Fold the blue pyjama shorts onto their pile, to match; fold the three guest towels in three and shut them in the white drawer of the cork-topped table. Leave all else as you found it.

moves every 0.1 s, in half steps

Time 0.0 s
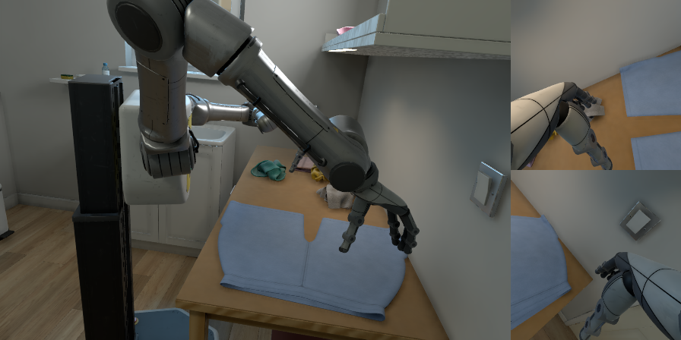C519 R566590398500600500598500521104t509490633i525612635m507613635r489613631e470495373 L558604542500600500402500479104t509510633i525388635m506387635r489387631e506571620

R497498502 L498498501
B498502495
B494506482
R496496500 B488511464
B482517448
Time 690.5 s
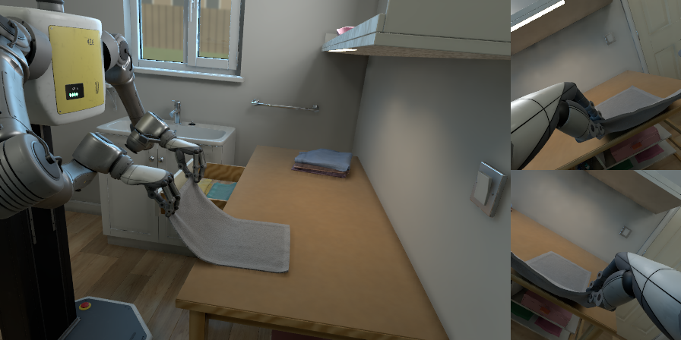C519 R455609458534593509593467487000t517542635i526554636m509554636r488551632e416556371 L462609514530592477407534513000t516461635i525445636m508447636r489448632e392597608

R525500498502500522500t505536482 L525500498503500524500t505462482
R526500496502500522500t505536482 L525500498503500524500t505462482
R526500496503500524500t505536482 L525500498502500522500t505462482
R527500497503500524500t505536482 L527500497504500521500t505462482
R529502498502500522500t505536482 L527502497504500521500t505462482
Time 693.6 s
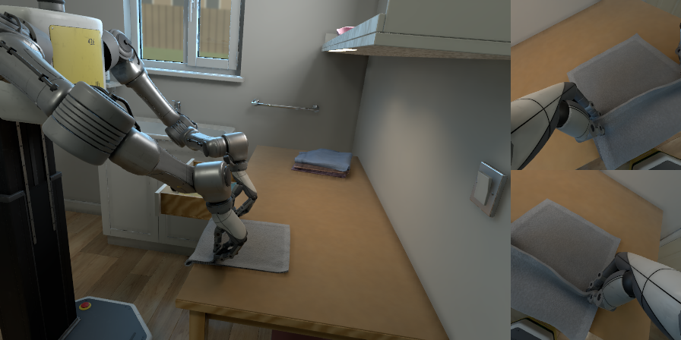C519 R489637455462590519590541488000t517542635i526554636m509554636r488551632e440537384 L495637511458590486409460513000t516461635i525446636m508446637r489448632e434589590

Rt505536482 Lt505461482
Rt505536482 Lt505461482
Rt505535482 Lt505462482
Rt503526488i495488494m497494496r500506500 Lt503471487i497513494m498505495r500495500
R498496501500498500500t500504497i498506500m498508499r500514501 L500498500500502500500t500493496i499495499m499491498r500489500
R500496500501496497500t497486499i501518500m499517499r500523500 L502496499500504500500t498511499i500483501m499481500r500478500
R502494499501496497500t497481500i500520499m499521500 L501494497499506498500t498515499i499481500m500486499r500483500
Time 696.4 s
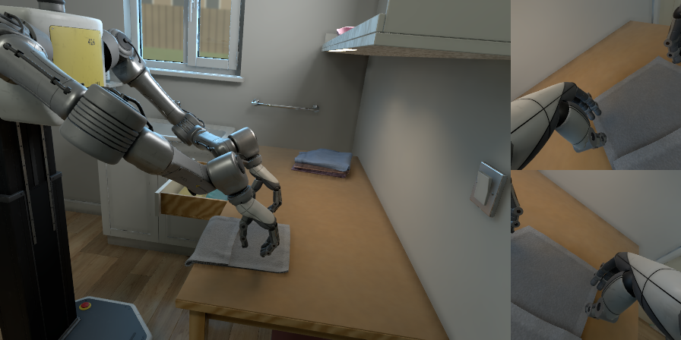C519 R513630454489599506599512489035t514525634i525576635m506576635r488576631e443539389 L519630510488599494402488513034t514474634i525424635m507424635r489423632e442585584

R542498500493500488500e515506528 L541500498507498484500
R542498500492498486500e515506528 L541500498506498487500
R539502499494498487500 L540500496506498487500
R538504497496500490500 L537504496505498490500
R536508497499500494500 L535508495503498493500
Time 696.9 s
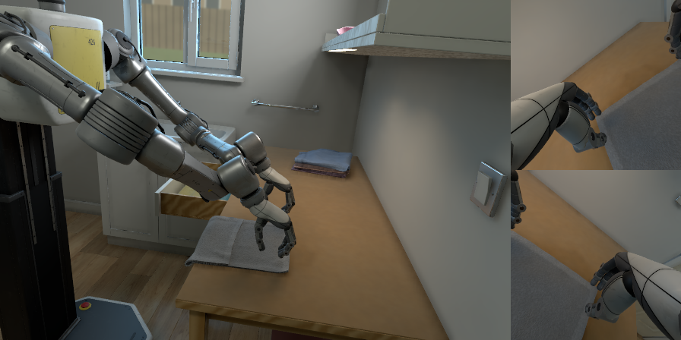C519 R525631453499600501599501490035t514525634i525576635m506576635r488576631e446541395 L530631509499600500401499511034t514474634i525424635m507424635r489423632e446583579

R535516495498500497500 L535516495e518488477
R530524495 L531524497
R526524496 L527522497499500498500
R518518498 L518518498
R508508497 L506508499
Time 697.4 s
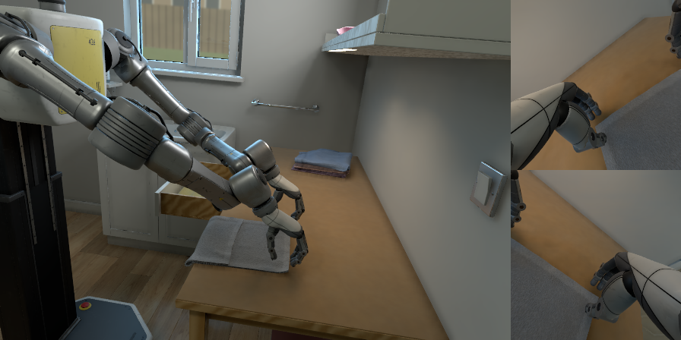C519 R533636452500600500599500490035t514525634i525576635m506576635r488576631e448545401 L538636508500600500401500511034t514474634i525424635m507424635r489423632e449582574

hold
hold
L498498501
R498498501
hold
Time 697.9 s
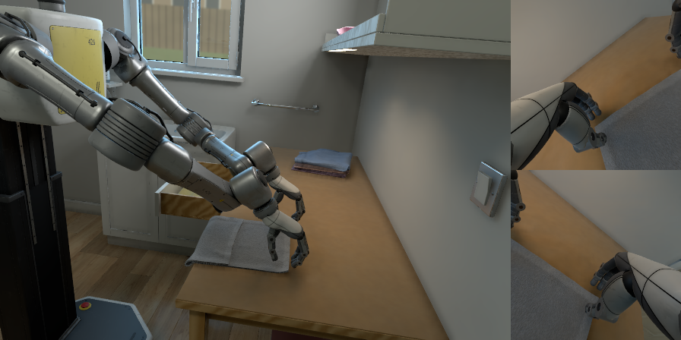C519 R533637452500600500599500490035t514525634i525576635m506576635r488576631e448545401 L539636508500600500401500511034t514474634i525424635m507424635r489423632e449582573

hold
hold
R497502499 L498502501
R499512498501500502500 L500510500501500502500
R500520500500500504500 L500514500500500504500
R500522500500500504500 L502510499500500504500
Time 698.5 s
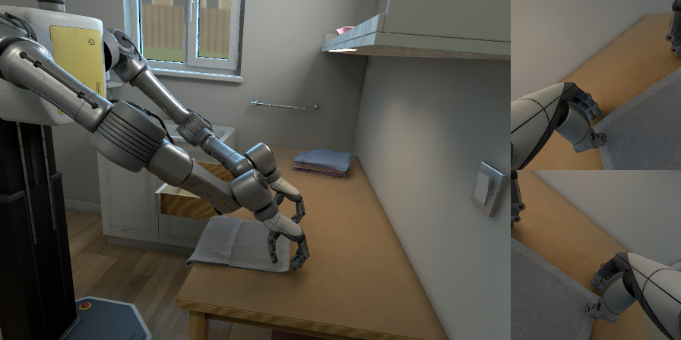C519 R533639452499600500599501490035t514525634i525576635m506576635r488576631e448547402 L539638508499600500401499511034t514474634i525424635m507424635r489423632e449582572

R499522498500500504500 L503508501500500504500
R497524499500500504500 L501508502500500504500
R497520499500500504500 L500506500500500504500
L500502500
Rt500501500
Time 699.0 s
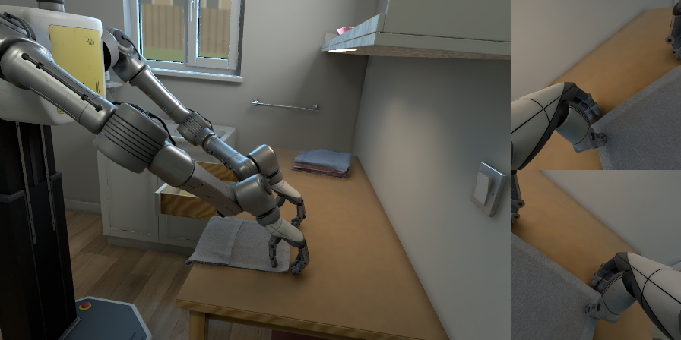C519 R534642452496600501599504490035t514524634i525575635m506575635r488576631e448548405 L539640508495600500401495511034t514474634i525424635m507424635r489423632e451581570

R496514500i500501501
Rt500502500m501501501
Ri500502501
Rt501503500m501502501
R493512500t501504500i500498500m500497500r500497500 Lt500497500i500503500m500504500r500504500
R493510500t501506500i500496500m500495500r500495500 Lt501495500i500505500m500505500r500506500
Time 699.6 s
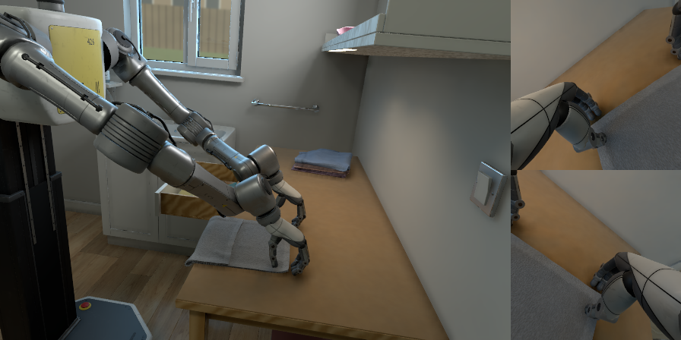C519 R534642452496600501599504490035t514524634i525574635m507575635r488576631e448548405 L539640508495600500401495510033t515474634i525424635m507425635r489424632e451581570

R494508499 Lm500505500
R493506500t500502500m500495500r500495500 Lt501496500i500505500m500505500r500506500
Ri500495500m500495500r500495500 Lt501497500i500505500m500505500r500506500
Rm500495500r500495500 Lt501497500i500505500m500505500r500506500
R494506499i500494500m500495500r500495500 Lt501497500i500505500m500505500r500506500
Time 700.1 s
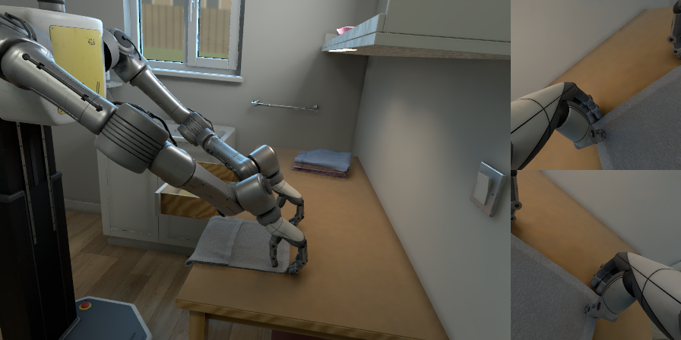C519 R534642452496600501599504489030t514524635i525574636m507566635r488567631e448548405 L540640508495600501401495510018t516467634i525433635m507434635r489434632e451581570

R493506500i500493499m500495500r500495500 Lt501496500i500505500m500505500r500506500
Ri500492499m500495500r500495500 Li500505500m500505500r500506500
R494504501i500491499m500495500r500495500 Lt501496500i500505500m500506500r500506500
Rm500495500r500495500 Lt501496500i500505500m500506500r500506500
Ri500492499m500495500r500495500 Li500506500m500506500r500506500
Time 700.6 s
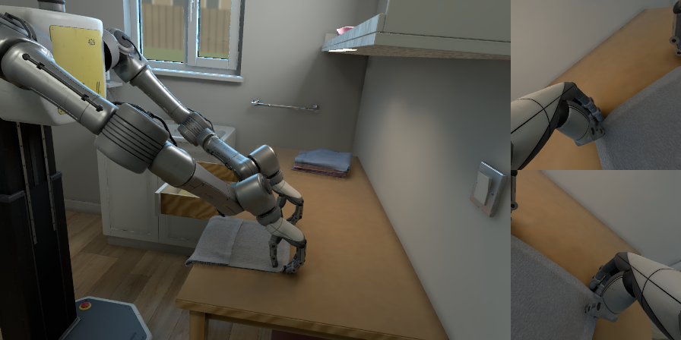C519 R534642452495600501599505490022t514525635i525567636m507559635r488559631e448548405 L540640508495600501401495510004t517462634i525440636m507442636r489444632e451581570

R496506500i499493500m500495500r500495500 Lt501496501i500506500m500506500r500505499
R496504500i499493500m500494500r500495500 L498500501t501496500i499506499m500505499
Ri499493500r500495500 L498502501t501495500i499506498
Ri500491499 L497506499t501494500
R493506500i500489498 Lm500501500
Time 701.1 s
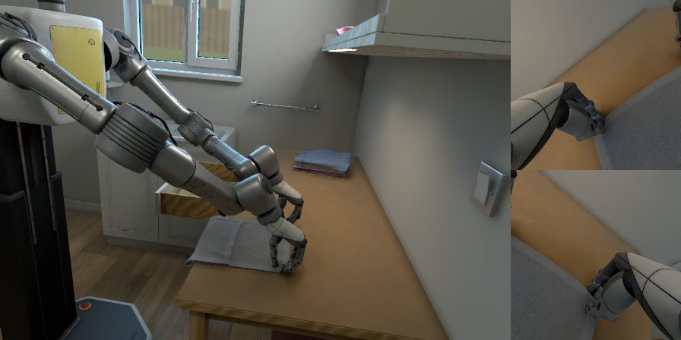C519 R534642452495600501599505490015t514525635i525561637m507552636r488552632e448548405 L540641508495600500401495510000t517458635i525447635m507448635r489449631e450581570

Rt501512498i499491497m500497499 Lt501492500
Rt503525494i497488495m499494497 Lt501489497i499504499m500503499
Rt504535488i496485492m499490494 L498502501t503476490i497511495m499507496
Rt504534487i496485493m499490494 L498504501t504465482i494519491m499510494
Rt503532487i497485493 Lt505465481i494521490m499511494
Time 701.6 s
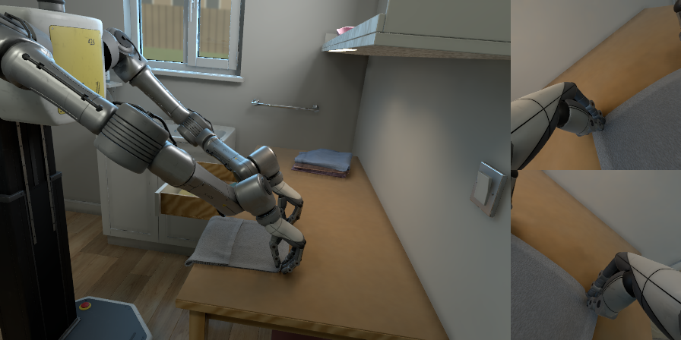C519 R533642452495600501599505490000t516535633i522550634m507551635r488551631e448548405 L540641508495600501401495510000t518452634i527446636m507450635r489449631e450581570

R497504499t503531487 L497504499t504467483
Rt504532486i496484492 Lt504468483i493521490
R500506500t503530487m502493496 Lt504469483m501502498
Rt503529487 Lt504469483
Rt503529487 Lt504469483
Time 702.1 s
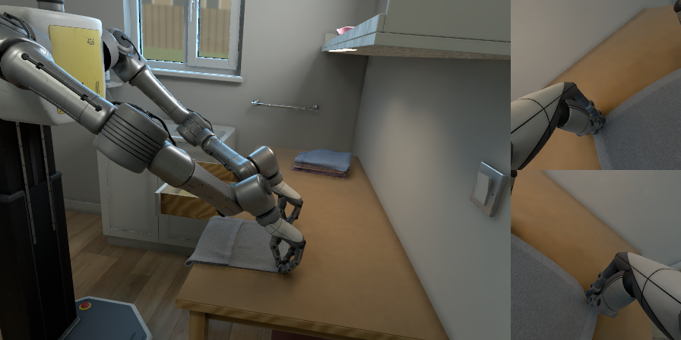C519 R533642452495600500599505490000t517539633i524549634m504549634r488550631e448548405 L539642508495600500401495510000t519449633i527444636m506457631r489449631e450581570

R498504501t503530487 Lt504470484
R498504501t503530487 Lt504470484m500501500
Rt503529487 Lt504470484
Rt503529487 Lt504470484
Rt503529487 Lt504470484
Rt503529487 Lt504470484
Rt503529487 Lt504470484
Rt503529487 Lt504470484
Rt503529487 Lt504470484
Rt503529487 Lt504470484
Rt503529487 Lt504470484
Rt503529487 Lt504470484
Rt503529487 Lt504470484
Rt503529487 Lt504470484
Rt503529487 Lt504470484
Rt503529487 Lt504470484
Rt503529487 Lt504470484
Rt503529487 Lt504470484
Rt503529487 Lt504470484
Rt503529487 Lt504470484
R498500501t503529487 Lt504470484
R497496502500500496500t503529487 L497500499501500497500t504470484
R494490501500500493500t503529487 L493494500500500496500t504470484
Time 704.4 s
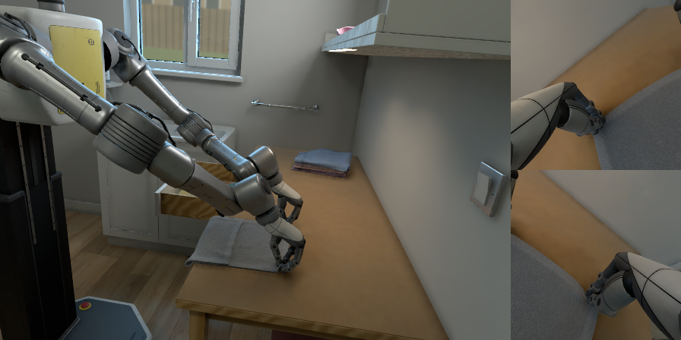C519 R533642452496600500599504490000t517539633i525550634m504549634r488551631e448548404 L539641508496600501401496510000t519449633i527444636m506457631r489449631e450581570

R488484500499500491500t503529487 L488486500499500491500t504470484
R484478501500500488500t503529487 L484480501499500487500t504470484
R480478503499500484500t503529487 L481478500499500484500t503470484
R478478502497500480500t503529487 L480480503498500482500t503470484
R478482502497500480500t503529487 L480482503497500480500t503470484
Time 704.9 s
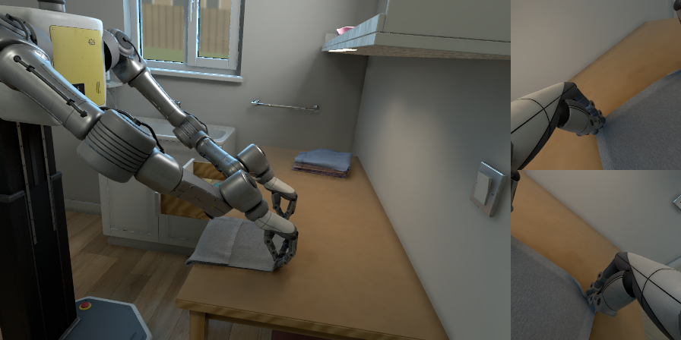C519 R530637452509600499599491490000t517540633i525550634m504549634r488551631e444550398 L536637509509600499401509510000t519449633i527444636m506457631r489449631e445585575

R482482502498500482500t503528487 L480484503498500482500t503470484
R485488502500500486500t503528487 L482486502499500487500t499505501i498501499m501488504r500496500
R489490502t503528487 L488490500499500491500
R493496500500500496500t503528487e500500500 Li498503499
Rt503528487 Lt500499499i498507498m500492504
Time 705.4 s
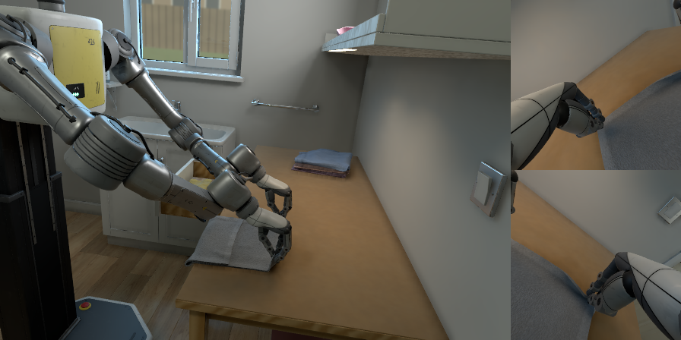C519 R528634452518598498598482490000t517540633i525550634m504549634r488551631e441552394 L534635509517598498402517510000t518450633i526441637m506452631r489445631e440588578

Rt503528487 Lt500499499
Rt503528487 Lt500502500i499504499m500493504
Rt503528487 Lt500501500m500494504
Rt503528487
Rt503528487
Rt503528487 Lt500501500
Rt503528487
Rt503528487
Rt503528487
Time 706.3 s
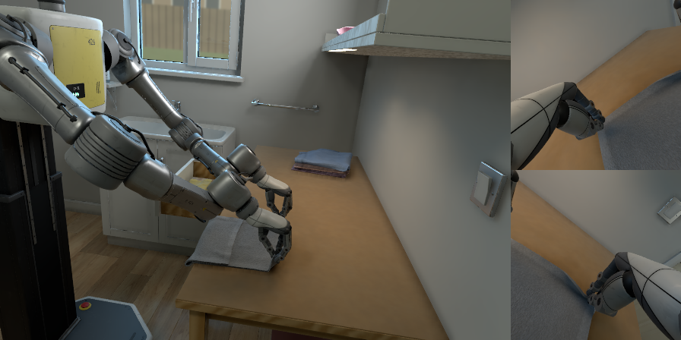C519 R528635452518598498598482490000t517540633i525550634m504549634r488551631e441552394 L534635509517599498402517510000t518452633i526443637m506451633r489445631e440588578

Rt503528487 Lt500500499m499495502
Rt503528487
Rt503528487 Li500501499
Rt503528487 Lt499506501i501496500m500492502r500493501
Rt503528487 L500500500499500503500t497520502i503482502m500484502r500483502
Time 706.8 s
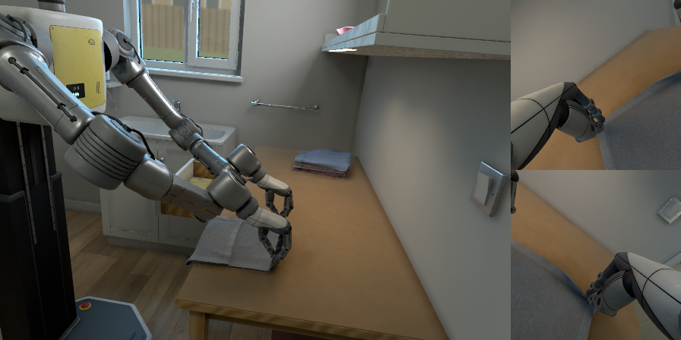C519 R528635452518598498598482490000t517540633i525550634m504549634r488551631e441552394 L534635509517599498402517510000t517457633i526441636m505442636r489441631e440588578

Rt503528487 L503500501500500507500t495530501i502473501m501474502r500473501
Rt503528487 L504500500500500507500t496525500i499480500m501475500r500481499
Rt503528487 L504500500500500507500t498513499i498487498m501484499
Rt503528487 L504502500501500509500i498494498r500494499
Rt503528487 L504500500503500508500i499497499r500495500
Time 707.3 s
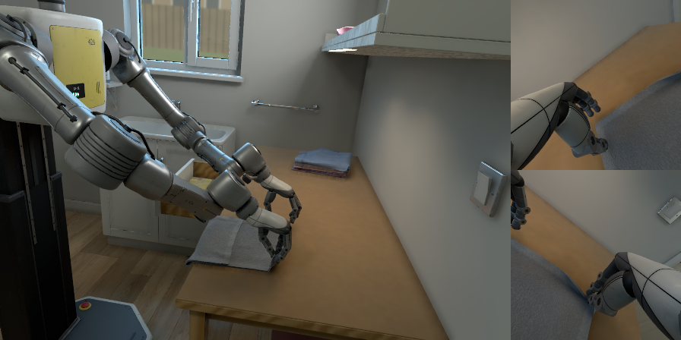C519 R528635452518598498598482490000t517540633i525550634m504549634r488551631e441552394 L535636509510600499401510510055t513485634i526414636m506414636r488416631e443586577

Rt503528487 L504500500501500506500
Rt503528487 L504502500500500507500
Rt503528487 L506502501501500509500t500499501i499501500m501501500
Rt503528487 L506500501501500509500
Rt503528487 L504500500500500507500t500499500
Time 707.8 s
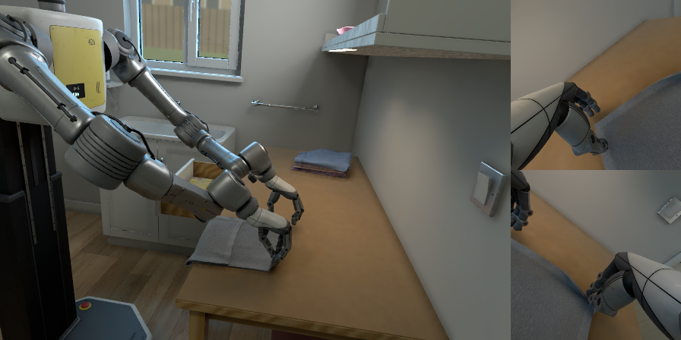C519 R528635452518598498598482490000t517540633i525550634m504549634r488551631e441552394 L537637508503600499401503510054t513484635i525414636m507414636r488414631e446584575

Rt503528487 L503500501501500506500
Rt503528487 L503500501
Rt503528487 L500498500501500502500
Rt503528487
Rt503528487
Rt503528487 L498498501
Rt503528487
Rt503528487
